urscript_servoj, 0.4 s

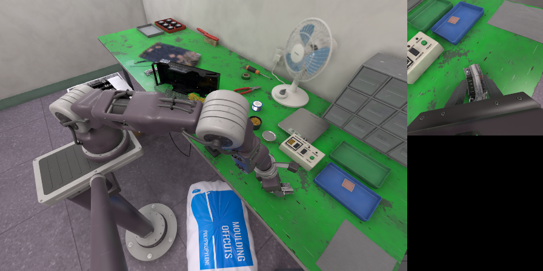R joints 58 73 17 96 -156 22 -39, 529 -379 20, 39 -36 -85, -68 -73 0, 48. Camera 156 -400 631, 38 50 -78, 79 -61 0
servoj([1.0189, 1.2709, 0.3008, 1.6812, -2.7262, 0.3817, -0.6857])
rq_move(144)

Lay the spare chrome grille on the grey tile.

servoj([1.0068, 1.1774, 0.2933, 1.7497, -2.6914, 0.3620, -0.6833])
rq_move(156)
